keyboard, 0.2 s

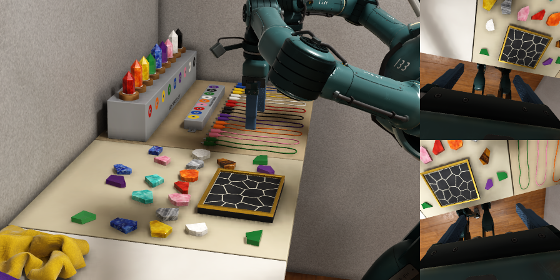R 204 458 1649, 0 100 0, 22 0 98, 110. L 108 436 1315, 0 100 0, 22 0 98, 110. Base. Camera 715, 1 35 94, 100 -3 0

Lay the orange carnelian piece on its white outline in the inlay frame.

B 54 1 -1.0
